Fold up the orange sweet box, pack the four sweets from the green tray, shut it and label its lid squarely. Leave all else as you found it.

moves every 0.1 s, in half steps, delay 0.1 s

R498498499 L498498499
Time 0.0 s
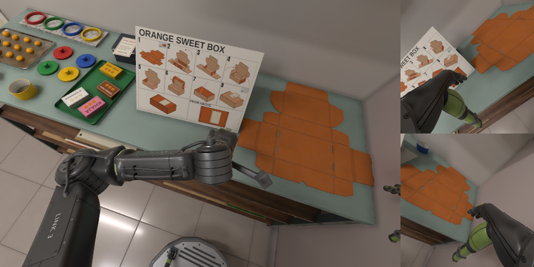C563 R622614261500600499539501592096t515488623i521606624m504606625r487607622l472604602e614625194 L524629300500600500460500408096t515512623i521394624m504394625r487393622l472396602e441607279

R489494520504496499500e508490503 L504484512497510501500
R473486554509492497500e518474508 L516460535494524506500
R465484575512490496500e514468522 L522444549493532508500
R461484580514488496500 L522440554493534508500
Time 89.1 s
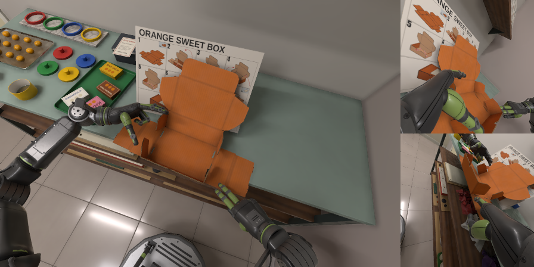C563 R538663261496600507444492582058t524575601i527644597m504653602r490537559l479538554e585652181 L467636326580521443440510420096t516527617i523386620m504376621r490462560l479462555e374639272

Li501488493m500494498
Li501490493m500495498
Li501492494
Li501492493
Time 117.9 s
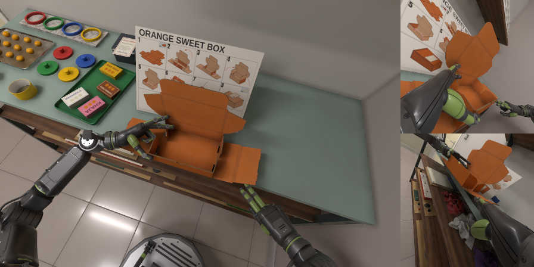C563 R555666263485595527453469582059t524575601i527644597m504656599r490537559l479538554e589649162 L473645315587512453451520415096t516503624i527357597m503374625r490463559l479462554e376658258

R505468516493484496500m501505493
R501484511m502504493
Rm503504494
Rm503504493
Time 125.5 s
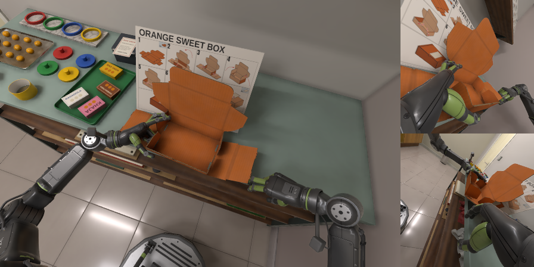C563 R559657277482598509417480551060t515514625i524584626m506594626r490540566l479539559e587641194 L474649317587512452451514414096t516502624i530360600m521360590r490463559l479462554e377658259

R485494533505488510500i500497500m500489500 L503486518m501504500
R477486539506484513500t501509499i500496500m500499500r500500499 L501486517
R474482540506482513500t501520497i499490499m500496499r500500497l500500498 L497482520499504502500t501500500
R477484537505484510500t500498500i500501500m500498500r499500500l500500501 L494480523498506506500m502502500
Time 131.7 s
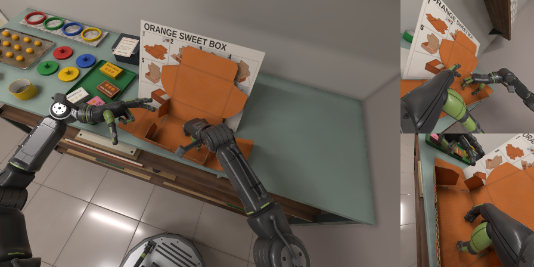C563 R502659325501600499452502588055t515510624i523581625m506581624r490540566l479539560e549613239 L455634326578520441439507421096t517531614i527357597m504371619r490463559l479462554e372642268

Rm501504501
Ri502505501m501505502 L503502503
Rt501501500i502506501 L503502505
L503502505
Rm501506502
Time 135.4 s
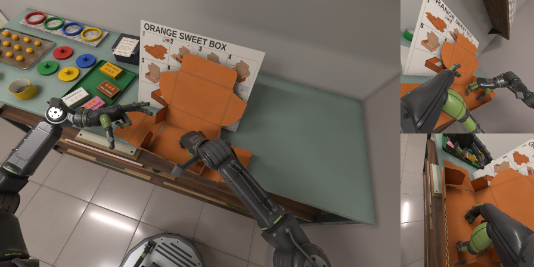C563 R499659312501600497447503585056t515510624i524585625m507577625r490540566l479539560e559613234 L453634322578520441439507421096t517531614i527357597m504371619r490463559l479462554e369641265

Ri500494500m499509501
Rm500508501
Ri500493500m500508501 L511502510500502500500
L530504531500506500500
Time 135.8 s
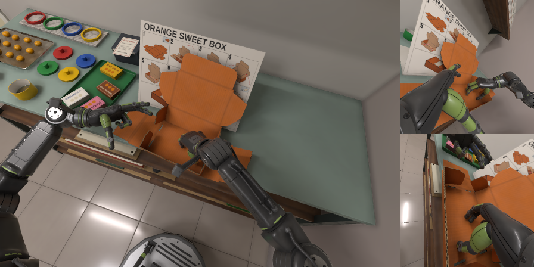C563 R499659312501600497448503585058t515510624i524585625m506581625r490540566l479539560e559613234 L453634322578520441439507421096t517531614i527357597m504371619r490463559l479462554e369641265

L544506546500510500500
Ri500494501 L549506550500510500500
R504514495m501505502 L541506541500506500500
L527506526500504500500
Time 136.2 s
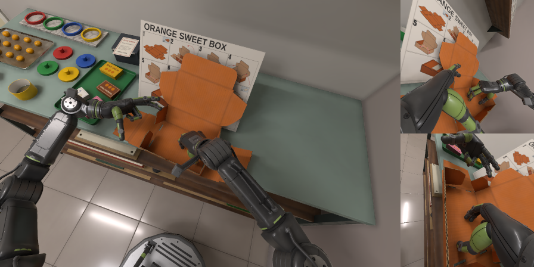C563 R499659312501600497447503585058t515510624i524582625m506584625r490540566l479539560e559613234 L461636330575519436434507425096t517531614i527357597m504371619r490463559l479462554e382645275

L515508511
Ri499497500m500503501 L507514504503500499500
L504520501503500497500e506504500
L502526501501500496500
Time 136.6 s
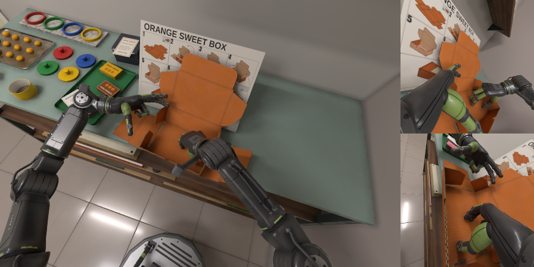C563 R499659312501600497447503585058t515510624i524581626m506585625r490540566l479539560e559613234 L465638334573519435433507427096t517531614i527357597m504371619r490463559l479462554e388646279

Rm501502501 L501528498499500496500
Ri499498499 L499528496499500496500
L500522494499502496500
L499518489497504497500m497501501
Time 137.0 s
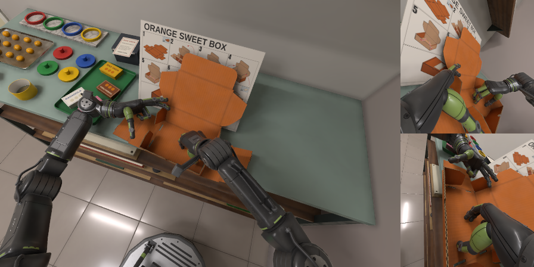C563 R499659312501600497447503585057t515510624i524581625m506585625r490540566l479539560e559613234 L465644334574516435433511427096t517531614i527357597m507369618r490463559l479462554e390649278

Ri500500501m501501502 L499516483497504497500m492503503
Ri500501500m501500502 L499514478496504499500m488507505
L499514477494506498500m488512507
Ri500502500m501499502 L500518475494506500500m489515508
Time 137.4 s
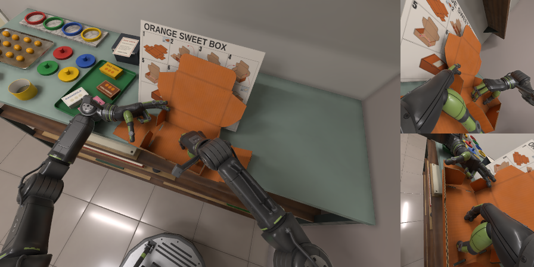C563 R499659312501600497447503585057t515510624i523580625m506585625r490540566l479539560e559613234 L465645332573514433432514428096t517531614i527357597m510365617r490463559l479462554e390650277

L502520475493504502500m489513506
Ri500502500m500498502 L503522478493504502500m489509503
L506526483492500504500m489502499
L508528488492494506500i499498498m489497496
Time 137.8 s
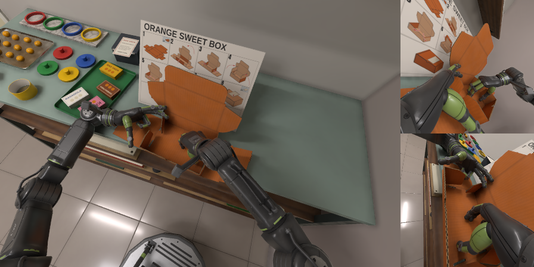C563 R499659312502600498447503585058t515510624i523582625m506585626r490540566l479539560e559613234 L464646327572512431430518431096t517531614i527357598m510375622r490463559l479462554e389653274

Rm501497501 L510532489490490505500i499497497m488492494
Rm501496501 L511534493489486507500i498497497m488490494
Rm501495500 L510534495487482506500i499500500m488494497
Rm500494500 L509530497489480507500i500501501m488501503
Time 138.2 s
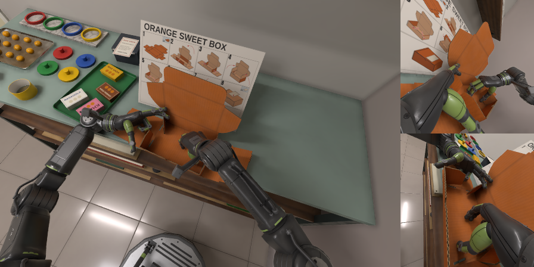C563 R500658312502600498447503585060t515510624i523583625m506587626r490540566l479539560e559613234 L466647325576512437436519426096t517531614i526354595m511367615r490463559l479462554e385655270

Rm500494500 L507524498489484507500m488505506
Rm501494501 L506524500487492508500i500501501m488506507
Rm501494501 L504522501m488511508
Li499501501m488515509
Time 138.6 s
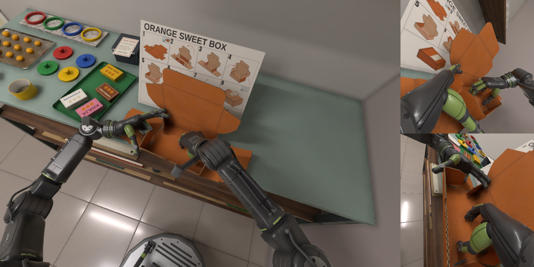C563 R499659312502600498447503585059t515510624i523583625m506585625r490540566l479539560e559613234 L468649324583512445444520420096t517531614i527356597m517365617r490463559l479462554e382657265

Rm501493501 Li497500500m488512507
Li496498497m488508504
Li494496495m488504502
Lt499498502i493494492m488500500
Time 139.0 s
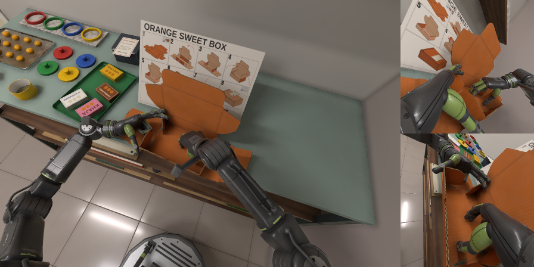C563 R499659312502600498447503585058t515510624i523583625m506584625r490540566l479539560e559613234 L467649324583512446444520419096t517531614i528359599m518372620r490463559l479462554e382657265

Rm501493500 Lt498489506i491493491m488500499
Lt498481508i492493490m488499499
Li493495493m488505503
Rm500493500 Lt499484505i495498497m488508506
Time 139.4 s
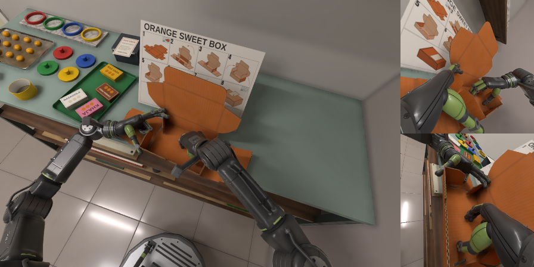C563 R499659312502600498447503585058t515510624i523583625m507583625r490540566l479539560e559613234 L468649324583512445444520420096t516521620i525355594m518367616r490463559l479462554e382657265

Lt499484505i497502504m488511508
Ri501500500 Lt498490502i499504506m488509507
Rm500495501 Li500505506m488509507
Ri501500501m500496501 Lt499494500i501505505m488509507
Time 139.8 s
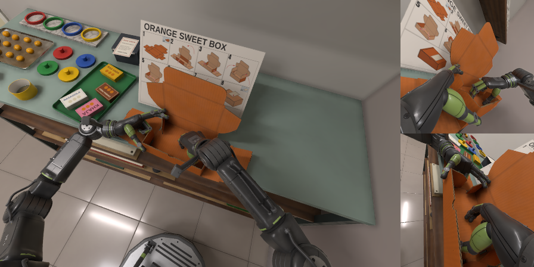C563 R499659312502600497447503585057t515510624i523583625m507581625r490540566l479539560e559613234 L467649324583512445444520420096t515508624i526357597m518370618r490463559l479462554e382657265

Rm500497501 Lt500495501i500496494
hold
hold
Rm500498500 Lt502498501i496495494m488495496
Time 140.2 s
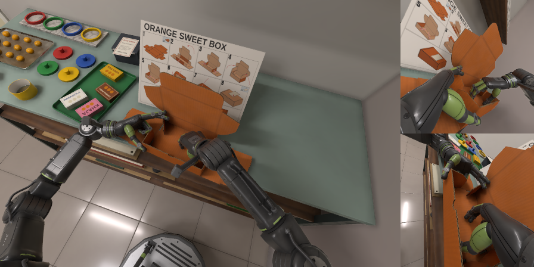C563 R499659312502600497447503585057t515510624i524583626m507581625r490540566l479539560e559613234 L467649324583512445444519419096t514507624i529361602m518373621r490463559l479462554e382657265

R505506497t500501500m500497500 Lt503494502i494495494m488493495
R503470497t500508499i500497499m500495499r500500499l500500499e496472505 Lt504495501i492495493m488493494
R499428497t501517498i499491499m499492498r500500497l501500497 Li491495493m488496496
R496400499t501526495i499487498m499489497 Lt501495501i496495493m488500500
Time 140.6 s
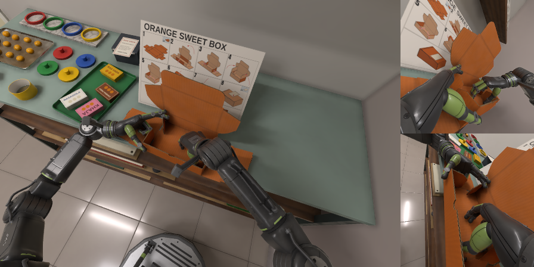C563 R499657311502600496447505585053t515512624i524583626m507579625r490540566l478539560e559611234 L468649324583512445444519420096t517505625i528357598m518367616r490463559l479462554e382657265

R504404495500498500500t499495501i500501500m500504501r500500501l500500501 Lt498495501i499496495m488503504
R531424483505492504500t499487502l500500502
R561450470508484507500 Lt495509498i499496494m488505507
R582476462509480509500 Lt494508498
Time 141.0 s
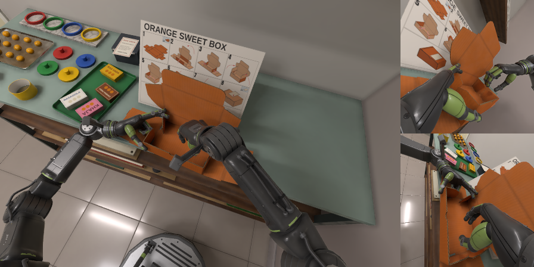C563 R501637310502600497445503583043t515519624i523578625m506577625r490540565l479539559e560602233 L467649324582512445443519420096t517502625i528355596m518367615r490463559l479462554e382657265

R592492459509478509500e576526443 Lt494506497i497496493
R592500457509476509500e571530437 Lt496505496i496495493m488512508e493492502
R591504454511474512500e563540437 Lt500503497i494495493m488516509
R589516456510474514500e556548434 Lt503501500i493495493
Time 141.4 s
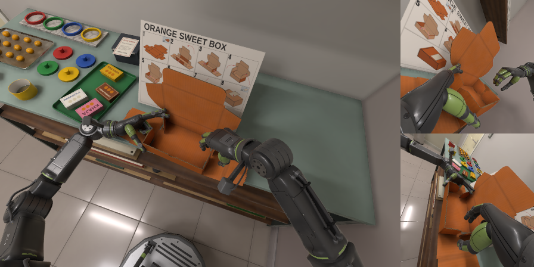C563 R520634301495600505432493573052t515513624i524580625m506580625r490540566l479539559e577607220 L468649324583512445444519420096t511511622i528356596m518366617r490463559l479462554e381657265

R590528456509474516500e546550437 Lt499497502i493496493m488515508
R583530460508476515500 Lt497494503i492496493
R551520479505484510500 Lt497491503i492496493m488512506
R514506496501494503500 Lt498489503i492497495m488508504
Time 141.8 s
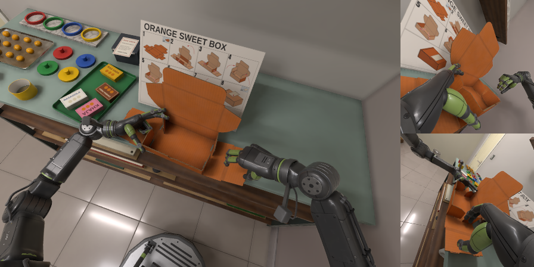C563 R538638291482598510421479558052t515513624i524580625m506580625r490540566l479539559e588618206 L468649324583512445444520419096t511512622i527356596m518373620r490463559l479462554e381657265

Lt498489502i493498497m489505502
Lt499492501i495500501m489500500
R501500503 Lt500497500i497504506m489497499
L501500503500500500500
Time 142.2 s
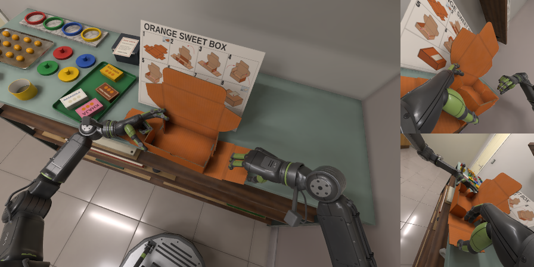C563 R539639290480597511420478555052t515513624i524580625m506580625r490540566l479539559e588619206 L467649324583512445444519420096t510504625i524356595m518374620r490463559l479462554e381657265

Lt506508499i502501501m489496500
Lt511507499m488495499
Lt515502500m488496499
Lt503502500m488497500
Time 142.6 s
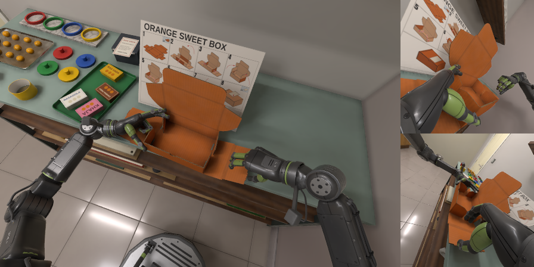C563 R540639291480597510420478556052t515513624i524580625m506580625r490540566l479539559e588619206 L468648325583512446444522420096t516510624i526358598m512369619r490463559l479462554e382657265

Lt496501500m488501501
R503500497502498501500 L501510498492500504500t493501500m488505502
R520502490506494506500 L503516499487498506500t495499500m488504501
R542508480511490512500 L503520499484498509500m488503500
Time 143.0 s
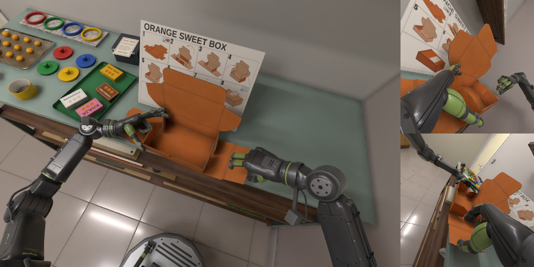C563 R540639291480597511420477555052t515513624i524580625m506580625r490540566l479539559e588619205 L468648324583512445444522420096t518511623i527357597m510368619r490463559l479462554e381657265

R565520471512484515500 L503522499t498498500m488503500
R570530466510478514500 Lm488504501
R552530477508482509500 Lm488505502
R527528490503490505500 Lm488505504
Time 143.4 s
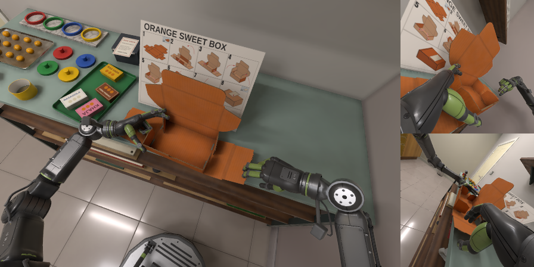C563 R552643285469594516417465543052t515513624i524580625m506580625r490540566l479539559e590626199 L468648324583512446444520419096t515510623i527357597m513370618r490463559l479462554e381657265

R507532498 Lt500496501m488504505
R497536503500498500500 Lt501495502m489506506
R492536504e499510497 Lm488504505
R490530505 Lt501495501m488505504
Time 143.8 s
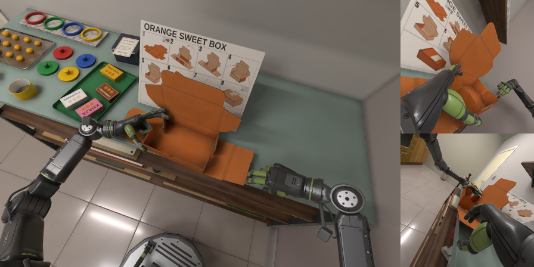C563 R554650283466593516416462538052t515513624i524580625m506580625r490540566l479539559e590630198 L468648324583512446444520419096t515508624i527357597m514370620r490463559l479462554e381657265

R487518508 Lt500495500m488505502
R479508512
R470500513
R466498514
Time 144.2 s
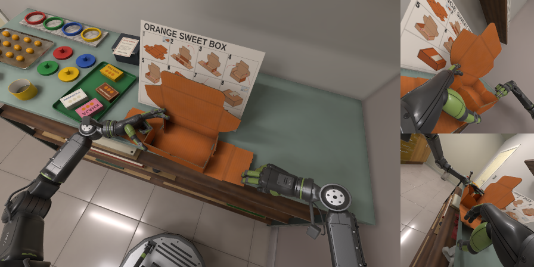C563 R551655285466593516416462538052t515513624i524580625m506580625r490540566l479539559e589632199 L468648324583512446444519419096t516505624i527357597m515372620r490463559l479462554e381657265

R478498509
R494498504
hold
hold
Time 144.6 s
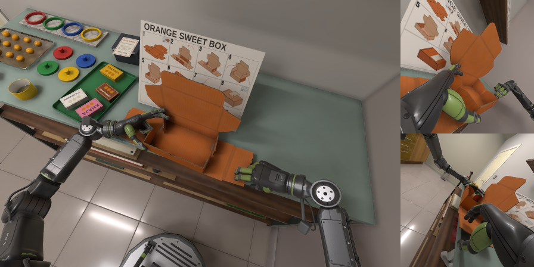C563 R547654287466593516415462538052t515513624i524580625m506580625r490540566l479539559e588632201 L468648324583512446444519419096t516504624i527357597m515372620r490463559l479462554e381657265

hold
hold
R499500502
R499502504
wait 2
R500492500
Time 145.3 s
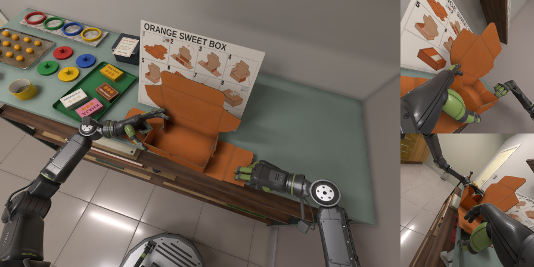C563 R546655287466593516416462538052t515513624i524580625m506580625r490540566l479539559e588632201 L468648324583512446444519419096t516504624i527357597m515372620r490463559l479462554e381657265

R500460500 L500518500
R499426497500502500500 L500520500
R492418493501512503500e516462489
R482432490501524503500e523470470 L500522500
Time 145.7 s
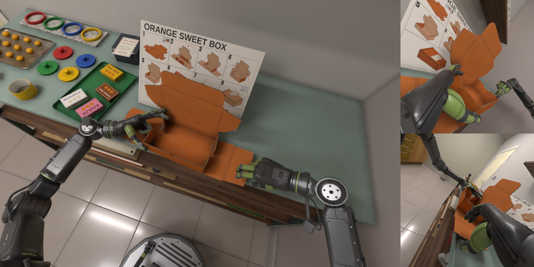C563 R546646287466593516416462538052t515513624i524580625m506580625r490540566l479539559e588629202 L468648324583512446444520419096t516504624i527357597m516372620r490463559l479462554e381657265

R477454486501530503500
R474472483501534503500 L503522499
R473482485501534503500 L502522501t500497502m488497499
R473486487501534503500 Lt500495502
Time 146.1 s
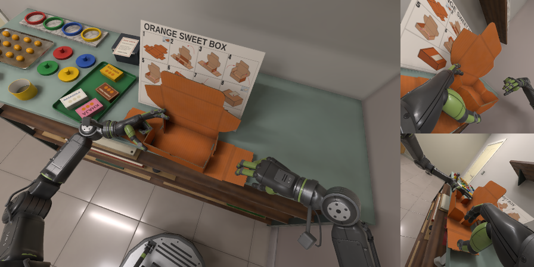C563 R542635284469592524426461555052t515513624i524580625m506580625r490540566l479539559e593624193 L468649324583512446445520419096t516504624i527357597m517372619r490463559l479462554e381657265

R470488488501536503500 Lm488497498
R468488489501534503500 Lt499496500m488500500
R466486493501534503500 Lm488502502
R465486499501534503500 Lt498497500m488504503
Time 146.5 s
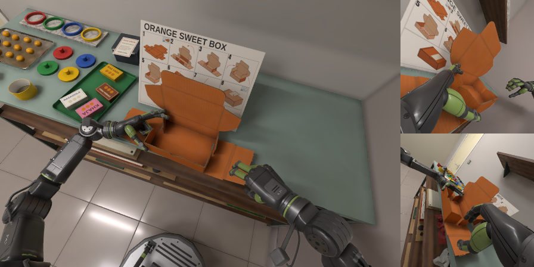C563 R535632281476591533444459572052t515513624i524580625m506580625r490540566l479539559e596620187 L468649324583512446444520419096t516502626i528356596m518369617r490463559l479462554e381657265

R457484509501534503500
R451480520499534502500
R442476535499536502500
R434472547501536503500e454476599
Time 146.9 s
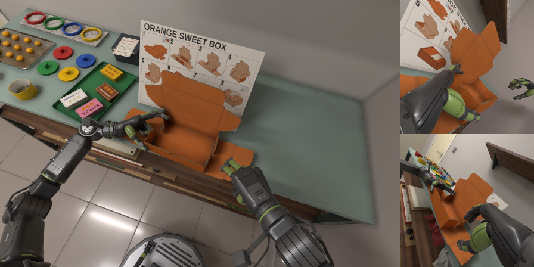C563 R526628283484591539464458583052t515513624i524580625m506580625r490540566l479539559e595616192 L468649324583512446444520419096t516501625i528356596m518370617r490463559l479462554e381657265

R429470554501534503500
R431468555499534502500
R429470554500534500500
R429470554500534500500
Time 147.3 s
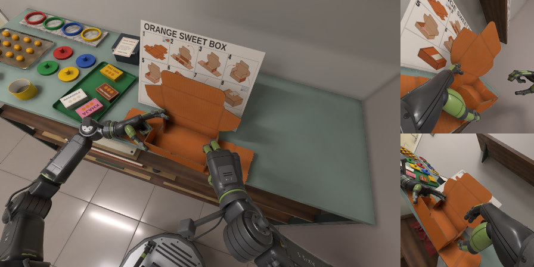C563 R512622294494591542488458590052t515513624i524580625m506580625r490540566l479539559e582610215 L468649324583512446444520419096t516501625i528356596m518371617r490463559l479462554e381657265

R429470554500534500500
R435474550500532500500e400458566
R460484531500520500500e435466535 L502518501
R491494509e482490509
